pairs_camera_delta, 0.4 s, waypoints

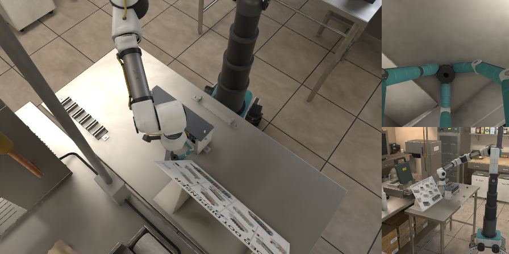R -57 111 1064, -2 48 87, 42 -79 45, 23, tips 0 -17 199, 16 10 199, -15 8 199. Base. Camera 998, 1 -48 -88

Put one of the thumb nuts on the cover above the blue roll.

position x=+1 y=-23 z=-41 rotation rx=+0.1 ry=-0.2 rz=-0.5 grip=-14 thumb thumb_x=+0 thumb_y=+8 thumb_z=-2 index index_x=-10 index_y=-6 index_z=-3 middle middle_x=+10 middle_y=-5 middle_z=-3 | base forward=+0 left=+0 turn_left=+0.0
